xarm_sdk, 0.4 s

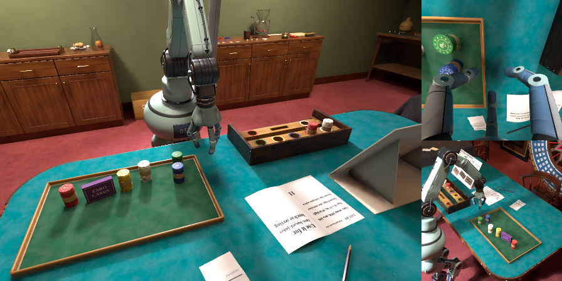R 405 -81 123, 1 1 -100, 64 77 1, 54, tips 0 -35 147, 30 18 147, -31 18 147. Base. Camera 1025 -402 558, -76 41 -51, 48 88 -2
arm.set_servo_cartesian([404.7, -80.6, 122.8, 179.2, -0.2, 139.9])
arm.set_gripper_position(322)
arm.move_thumb(0.0, -34.5, 146.9)
arm.move_index(29.9, 17.7, 146.9)
arm.move_middle(-30.5, 18.1, 146.5)
base.move(0.0, 0.0, 0.0)

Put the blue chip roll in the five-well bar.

arm.set_servo_cartesian([398.5, -181.3, 118.9, 180.2, -0.1, 139.9])
arm.set_gripper_position(321)
arm.move_index(29.8, 17.7, 147.0)
arm.move_middle(-30.2, 18.0, 146.4)
base.move(-0.2, -0.1, 0.0)
